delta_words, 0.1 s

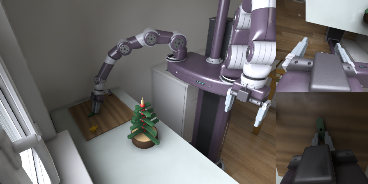R -340 721 968, -27 93 -27, -72 -1 69, 21. L 342 412 486, 0 100 0, -58 0 82, 94. Base. Camera 1529, -3 52 85, 100 6 0

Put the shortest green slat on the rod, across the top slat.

R right 1 up 7 tipaway 0 close 8 L right 0 B500500500
